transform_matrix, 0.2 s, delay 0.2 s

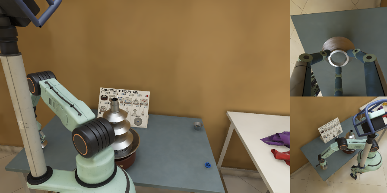R 309 534 91, 1 1 -100, 83 -56 0, 49, tips 0 -32 146, 27 16 146, -29 16 146. Base. Camera -509 -226 913, 88 7 -47, 10 -99 4
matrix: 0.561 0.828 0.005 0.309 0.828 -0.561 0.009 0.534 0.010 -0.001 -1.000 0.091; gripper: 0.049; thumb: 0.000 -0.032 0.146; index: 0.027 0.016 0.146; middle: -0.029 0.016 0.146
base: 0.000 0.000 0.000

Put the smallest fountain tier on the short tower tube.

matrix: 0.561 0.828 0.002 0.319 0.828 -0.561 0.004 0.467 0.004 0.000 -1.000 0.165; gripper: 0.034; thumb: 0.000 -0.007 0.135; index: -0.005 -0.003 0.127; middle: 0.004 -0.002 0.128
